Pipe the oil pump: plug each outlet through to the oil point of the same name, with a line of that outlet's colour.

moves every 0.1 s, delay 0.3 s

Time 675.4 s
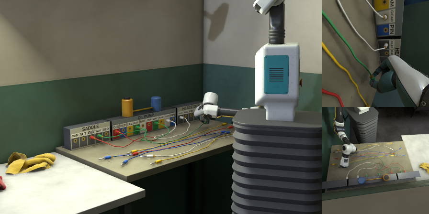C512 R560649866539573556417502555002t515534625i516558626m507544565r490540558l479540552e635621796

R495490502499481498500
R496492503499482498500r500500501
R496494503499482498500
R495496504499481497500
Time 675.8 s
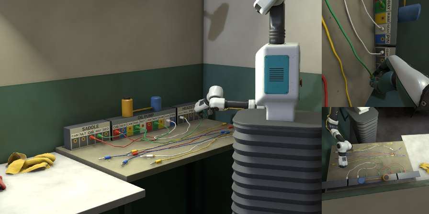C512 R558644868526573563406506533002t515534625i516558626m507544566r490542558l478541553e642614804

R495498504500481497500
R495498505500481498500
R494499505500481498500
R494499506500481498500
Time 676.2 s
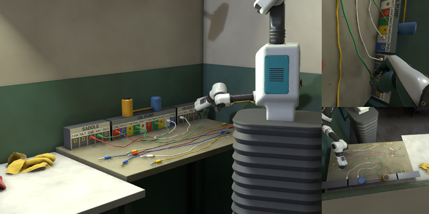C512 R556643870509573568401510502002t515534625i516559626m507544566r490541559l478540553e651597815

R494500506501482498500
R494501507501481497500t500508498
R493502507501482497500
R493502508501482497500
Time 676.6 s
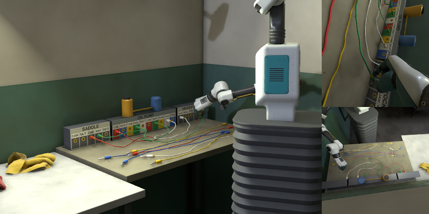C512 R552643873492572569404514475002t515534625i516559626m507544566r490541559l478540553e652587821

R493504509501482498500
R492504509501482498500
R492503507501484498500
R493502505501487499500
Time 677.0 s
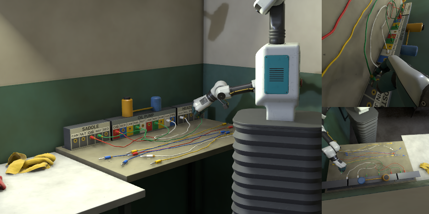C512 R549645877477572566415518451002t515534625i516559626m507544566r490541559l478540553e648586822

R495501504501491499500
R496500503501494499500
hold
R499499499
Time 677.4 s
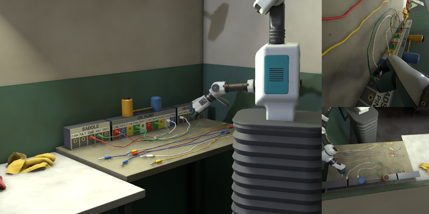C512 R546647880467572561425520437002t515534625i516559626m507544566r490541559l478540553e643590822

hold
hold
hold
R499497500500499500500
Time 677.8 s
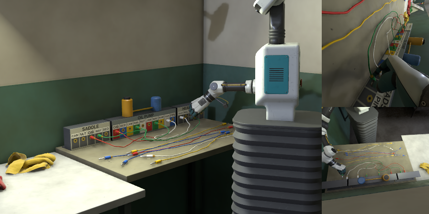C512 R545647881465572561428521434002t515534625i516559626m507544566r490541559l478540553e640592821

R497496501501498501500
R496496502
R497498502
R497499502
R497498502
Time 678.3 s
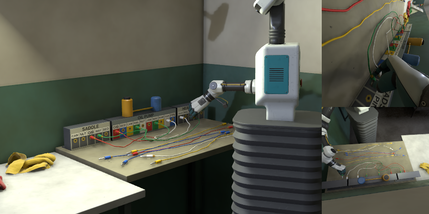C512 R544647881464571560429521433002t515534625i516559626m507544566r490541559l478540553e639592821

R497498502
R497498502
hold
hold
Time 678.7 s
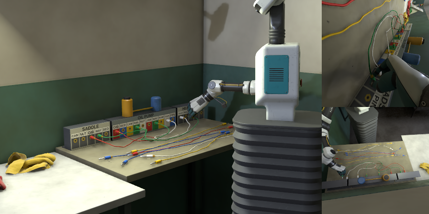C512 R542647883464571560429521433002t515534625i516559626m507544566r490541559l478540553e636595821

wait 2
Rt500509497i502490497m500500501l501500501
Rt501516495i503484494
R500497500t501523491i504477490m500500499r500501499l500501499
R499497501500499500500t502523491i504476490m500500497r500501498
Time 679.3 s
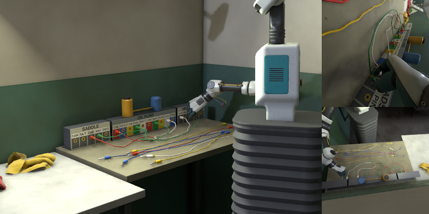C512 R542647884464571560429521433002t515534625i516559626m507544566r490541559l478540553e635595820

R497498503r500501497l500501498
R496498504m500501497
R495497506l500500499
R494497507t503526489i505472487
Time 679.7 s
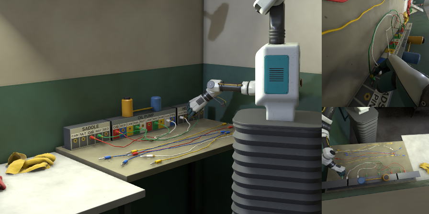C512 R542647884463571560429521433001t515535624i518558626m507544566r490542559l478541553e634595821

R494497507501499500500t503530486i506468484r500501499
R495496507t503534483i507464480
R495496508t504537480i508461477
R495496507501500500500t504540477i509457473
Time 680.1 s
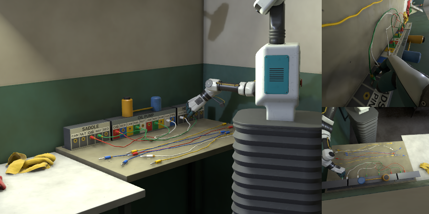C512 R540647886463571559430520432001t516536624i516558626m507545563r490543557l478541551e628597820

R496496507t505542476i510456471
R496496506
R496496506t504540476i510455470
R495496506
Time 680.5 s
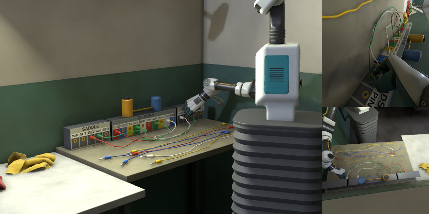C512 R538647888463572559430520431000t516537624i516559626m507545563r490543556l478541551e625598820

R495496506
Rt503537477i510452469
Rt505538477i510453471
hold
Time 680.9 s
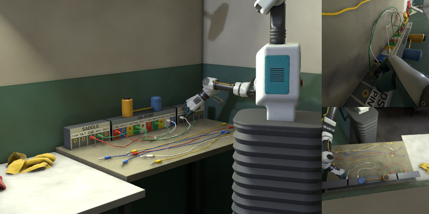C512 R538647889463572558431520431000t517540623i516561626m507545563r490543556l478541551e622598819

hold
R497497501502502501500
R499498496502503501500
R500498495501502501500
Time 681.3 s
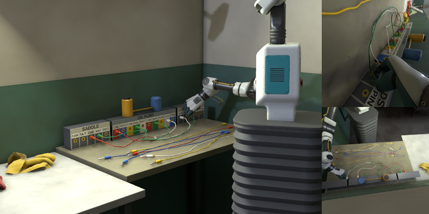C512 R538647889463572558431520431000t518540623i516561626m507545563r490543556l478541551e622598819

R500498495t503530484i507462481
Rt501511496i502486496
R499497497t501499500i500501500
Rt501499500i500505500
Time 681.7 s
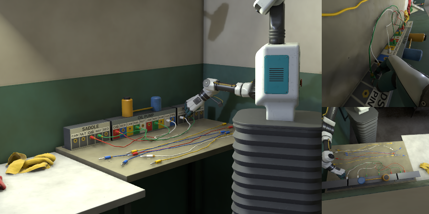C512 R538647889463571560429521432000t516539623i516561626m507545563r490543556l478541551e626598820

Rt501497499i500507500
Rt500492499i500508499m500498503r500498503l500500501
Rt499491500i499503499m500499503r500499503l501498505
Rt499494501m500499508r500498506l500499504
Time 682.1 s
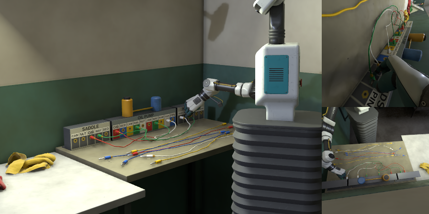C512 R538647888463571560429521432005t516535624i516564626m507545563r490543556l478541551e625598819

R503496497500502500500t499498501i500498500m500499507r500499503
R507492494500505501500i500498500m500500506l500500502
R510488491500510501500r500500502
R513487489500515502500m499500502l501500502
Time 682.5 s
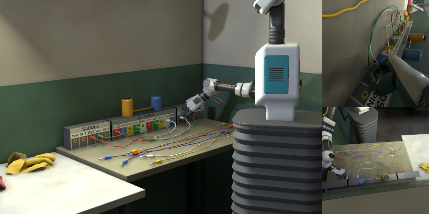C512 R538647888464571560428521433013t516527624i515567625m507543570r490541561l478540555e626598819

R514489489500518503500m499500502r500500502
R513491490499518503500r500500502l501500502
R513493491499519503500r500500502
R513495492500519503500
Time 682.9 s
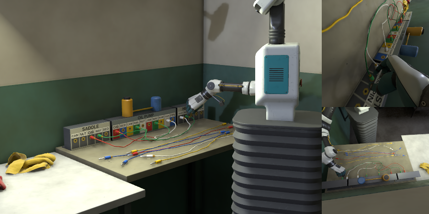C512 R543642885475570567416519449012t515527624i515566625m506543573r490541563l478540557e639594820

R512495492500519503500r500499501l500499501
R512495493500519503500r500499501
R513496494501519503500
R514498495501519503500
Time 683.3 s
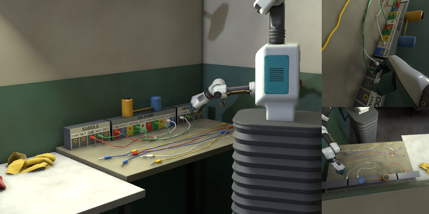C512 R549640882491570571405515473012t515527624i515566625m506543574r490541565l479540559e647591820

R513498495501520503500
R513498495502520503500
R514499496502519502500
R514499496502519502500
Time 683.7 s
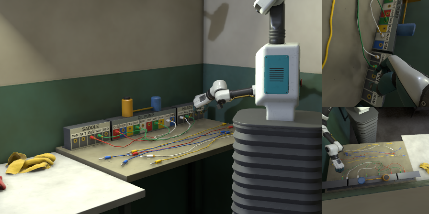C512 R556640880508569572401510501012t515527624i515566625m506543574r490540566l478539560e650594818

R514499496502519502500
R515500496502519502500
R517500497502519501500
R517500497502519501500
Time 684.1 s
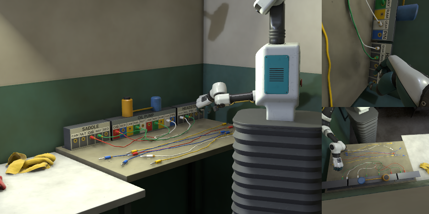C512 R562640878525568569405506529012t515527624i515566625m506543574r490540566l478539560e649601813

R519501496502519501500
R520501496502519501500
R525501495503517501500
R534502493502514501500
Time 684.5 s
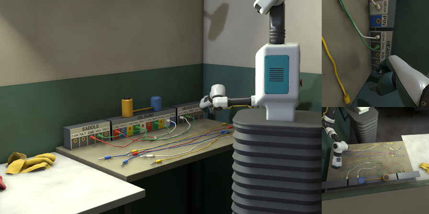C512 R569640877540567562414503552012t515527624i515566625m506543574r490540566l478539560e647606809

R538501493502510500500
R534499493
R524499493
hold
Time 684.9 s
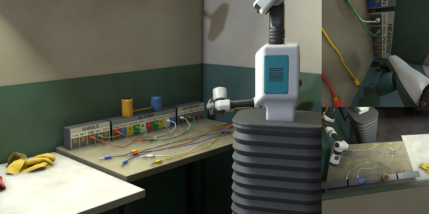C512 R582642875552566554429500570012t515527624i515566625m506543574r490540566l478539560e650606808

R501499498499501500500
hold
R499498499
hold
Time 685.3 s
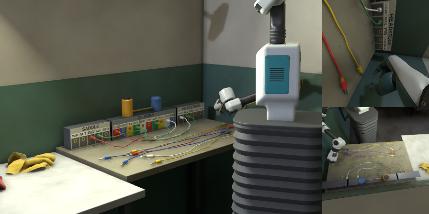C512 R591642873554566553430499571012t515527624i515566625m506543574r490540566l478539560e659589816

R499496499e500499500
R499490499e500495498
R499482499e501489497
R500477499e501486496
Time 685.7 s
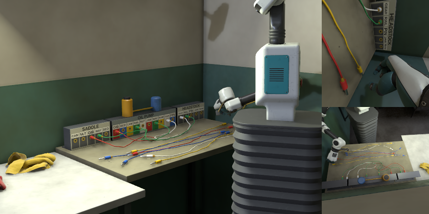C512 R591642873554566552430500572012t515527624i515566625m506543574r490540566l478539560e658589817

R500480499e501491492
R500488499e501497493
Re500500496
hold
